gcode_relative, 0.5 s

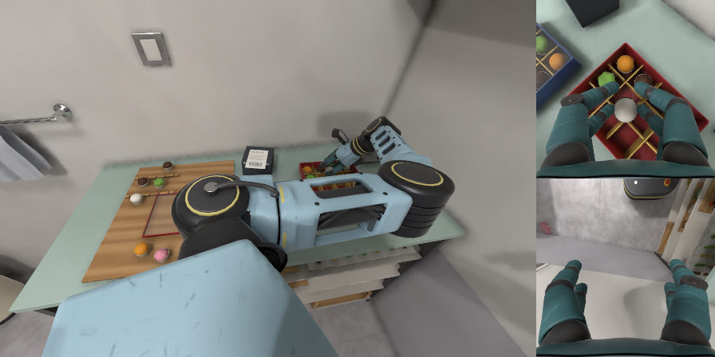R 484 -205 243, 0 0 -100, 0 100 0, 112, tips 19 -66 131, 19 66 131, -19 66 131, -19 -66 131. L 480 516 88, -28 47 -84, 86 51 0, 18, tips 19 19 130, 19 -16 129, -19 -23 131, -19 24 131. Base. Head 70 44. Camera 83 77 559, 25 67 -70, 94 -35 0

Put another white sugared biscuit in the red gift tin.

T2 G91 G1 X-2.6 Y4.3 Z-14.6 A-0.1 B-0.2 C0.0 S18.5
